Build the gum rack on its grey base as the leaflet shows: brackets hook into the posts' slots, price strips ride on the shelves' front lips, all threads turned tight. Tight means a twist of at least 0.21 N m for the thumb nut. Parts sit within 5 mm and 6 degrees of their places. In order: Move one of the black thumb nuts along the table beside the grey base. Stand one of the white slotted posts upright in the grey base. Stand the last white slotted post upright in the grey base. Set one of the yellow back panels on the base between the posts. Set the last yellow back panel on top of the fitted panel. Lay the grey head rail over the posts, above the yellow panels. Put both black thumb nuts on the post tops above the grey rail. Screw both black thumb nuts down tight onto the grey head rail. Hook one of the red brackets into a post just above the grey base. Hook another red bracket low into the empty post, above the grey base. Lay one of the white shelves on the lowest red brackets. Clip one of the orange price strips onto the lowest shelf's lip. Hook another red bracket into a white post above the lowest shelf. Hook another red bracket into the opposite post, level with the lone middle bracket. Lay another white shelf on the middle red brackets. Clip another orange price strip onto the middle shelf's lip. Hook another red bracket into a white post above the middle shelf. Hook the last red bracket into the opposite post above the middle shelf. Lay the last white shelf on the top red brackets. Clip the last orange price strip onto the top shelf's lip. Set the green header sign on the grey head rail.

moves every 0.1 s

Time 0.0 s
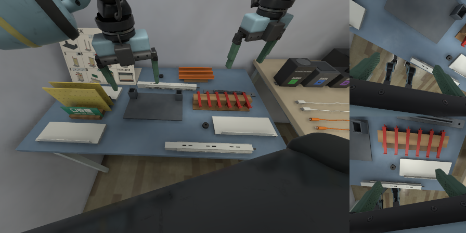C556 R558556343499600501596500527110e610495286 L471560319500600500596500528110e411519273 E484555

hold
E510493
E531477
E554461
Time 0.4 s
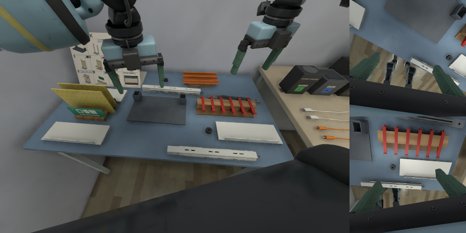C553 R565557338499600501598500520110e614496278 L477561320500600500598500521110e414520278 E488552

E562455
E548465
hold
hold
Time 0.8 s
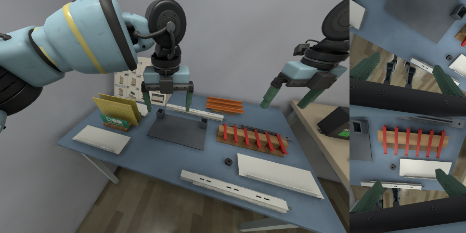C545 R584560322500600501600500501110e621499254 L494564322500600500600500502110e424523292 E499544

hold
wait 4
R501500500
R505499499
R511498497501501499500
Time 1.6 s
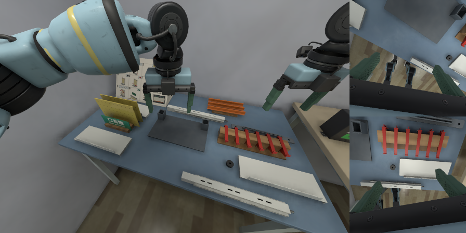C545 R586560321500600501600500500110e621499252 L495564322500600500600500501110e425523293 E500543

R517497496503502498500
R522496494503503498500
R527496492503503498500
R531497490504503498500e514504477
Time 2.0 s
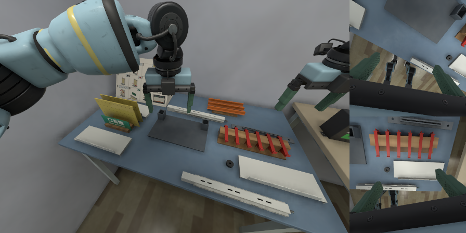C545 R596558318503600505600498496110e626501245 L495564322500600500600500501110e425523293 E500543

R534498488504504498500
R535499486504504497500
R535502485505503497500
R533505484505503498500e519521472
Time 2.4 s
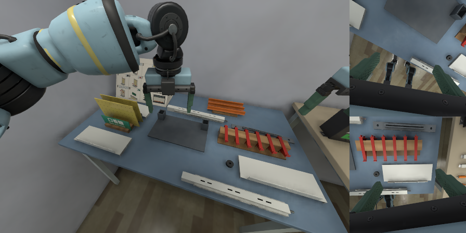C545 R609558313506599511599495491110e634506234 L495564322500600500600500501110e425523293 E500543

R530508484505502499500e517523473
R526511486505501499500e516528476
R521515488505500500500e515533480
R515518491504499500500
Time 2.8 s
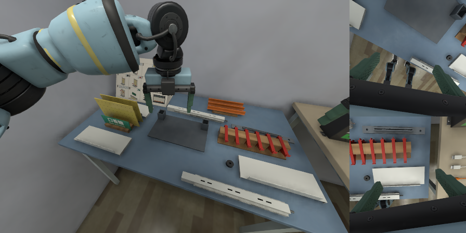C545 R622563306507598520599495488110e642519222 L495564322500600500600500501110e425523293 E500543

R509523494504497500500
R503528498503495499500e509541494
R497532502503493499500e505538500
R489534506502491499500e503540504
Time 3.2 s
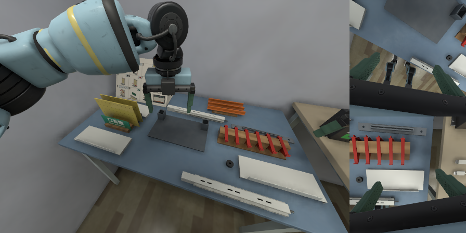C545 R624574305506597525600495495110e646537220 L495564322500600500600500501110e425523293 E500543

R481534510502488499500e501541512
R476532512502487498500e497540517
R469527517504485497500e495539520
R465523517504485497500e493533522
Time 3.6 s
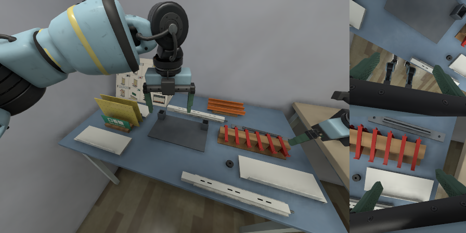C545 R616587310504596529599493511110e645554226 L495564322500600500600500501110e425523293 E500543

R465516517504485497500e492526522
R465511516504486497500e491521523
R467507514505487497500e491516520
R469504513505489497500e491513519
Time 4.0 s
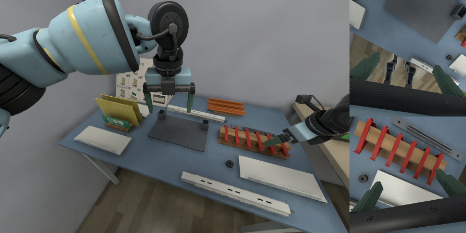C545 R599593317501593537593486534110e641564236 L495564322500600500600500501110e425523293 E500543

R473502511504490497500e492511517
R478501508503492497500e493507515
R483500506503494498500e495504511
R489500504502496499500
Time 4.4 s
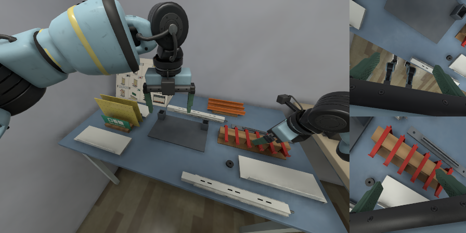C545 R590594321501591541588480543110e638567243 L495564322500600500600500501110e425523293 E500543

R495500502
hold
hold
B501500501
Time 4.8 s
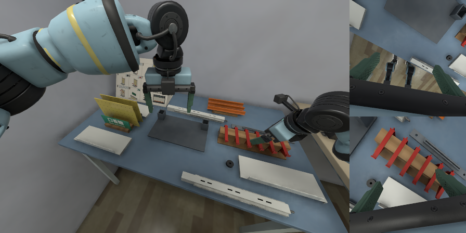C545 R588594322500591542587479545110e637568244 L495564322500600500600500501110e425523293 E500543

B506500509
B516499523
B528498539
B539498553
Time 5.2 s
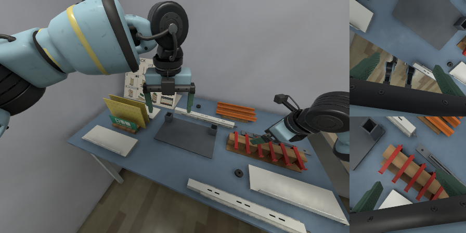C544 R588593322500591542587479545110e637568245 L495563322500600500600500501110e425523294 E500543

B545499563
B548499568
B548499567
B545499563
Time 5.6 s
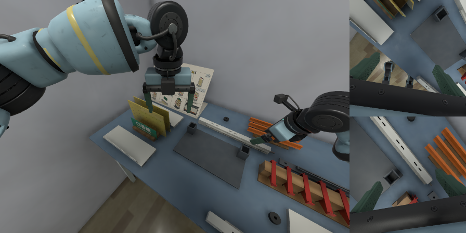C545 R588594322500591542587479545110e638568238 L495564322500600500600500501110e427523292 E500543

B539499555
B530499543
B519499527
B508499511
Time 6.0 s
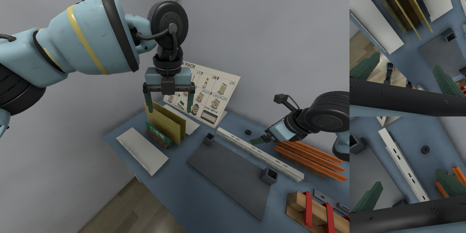C545 R588594321500591542587479545110e637568242 L495564321501600499600499501110e426523292 E500543

hold
hold
hold
hold
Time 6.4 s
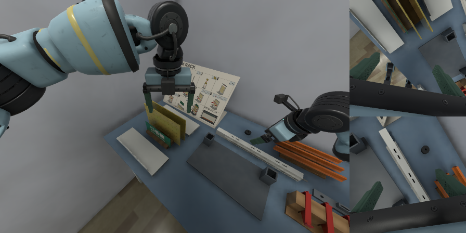C545 R588594322500591542587479545110e637568244 L495564322500600500600500501110e425523293 E500543

hold
hold
hold
R502504505498505502460 L487502495
R504508510496510504460 L474504489
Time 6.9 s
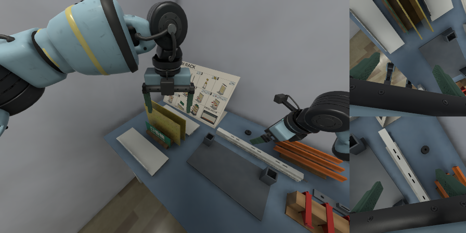C545 R588594322500591542587479544110e636569245 L495564321500600500600500501110e423523293 E500543

R505511513495513506460 L463506484500500501500
R506512515494515506460 L458507481
R507512516494517506471 L456508480499501501500
R506512516494517505500 L457510481499501501500
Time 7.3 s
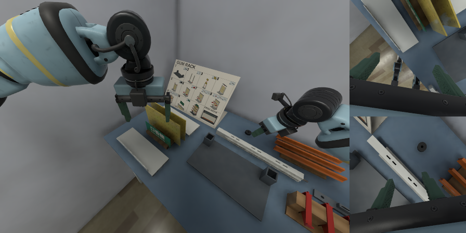C545 R591599329500594533597492523050e632573250 L476567313499600500600501500110e405526288 E500543

R507512516494517505500 L456512483499501501500e459507481
R507511516495517505500 L456512484499501501500e460506478
R507511516494517504500 L456511484
R507511516494516503500 L456510485499500502500
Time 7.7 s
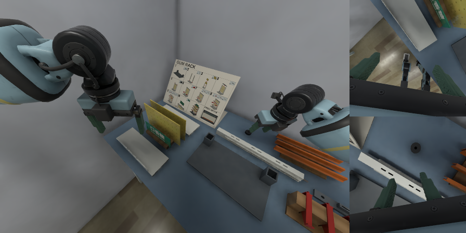C545 R594604336500597524600501498049e627576257 L457572305498600499600502499110e387529279 E500543

R507512516494517503500 L455508486
R507511517495517503500 L457507487499501501500
R507511516495517503500 L465505488
R507511516494517502500 L474503491e482502479
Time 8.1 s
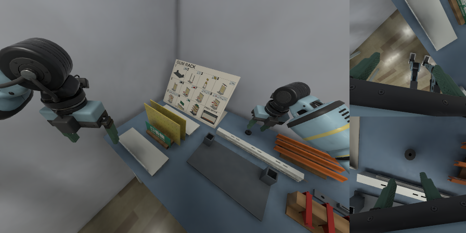C545 R597609343500599515596505473049e621577264 L439575300497600498600503498110e374534267 E500543

R508512516494517502500 L486502495500500501500
R508512516494518501500
R507514514494518501500
R506514513495516501500
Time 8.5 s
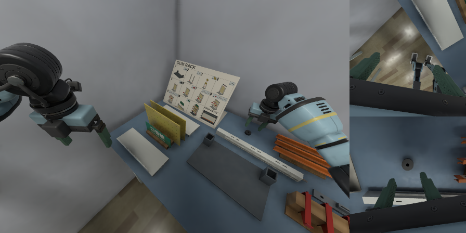C545 R600615350499600505585503448049e613577272 L436576298496600498600504498110e371534264 E500543

R504513508496513500500
R502511504497511500500
R501506502
R501502501500502499500
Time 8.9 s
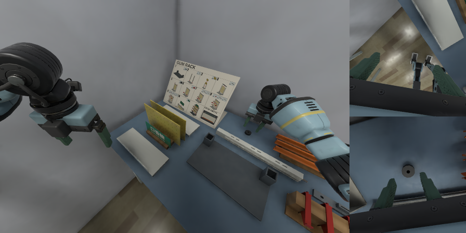C545 R601620352499600501576501435049e608577276 L436576298496600498600504498110e371534264 E500543

hold
R500499500500500500500
R500501500
R501507500500502500500
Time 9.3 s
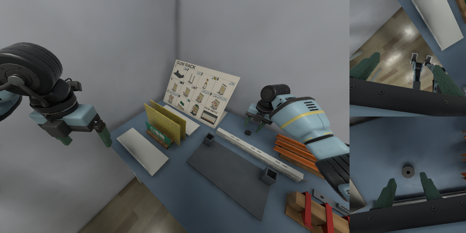C545 R602620352500600501575501434049e608577276 L436576298496600498600504498110e371534264 E500543

R501514500500504500500
R500519501
R500522500500502500500
R500519500
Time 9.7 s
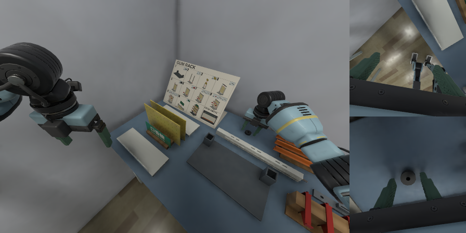C545 R602629352500600500573500431049e607580275 L436576298496600498600504498110e371534264 E500543

R500513500
R500506500
hold
hold
R500500500500500500460
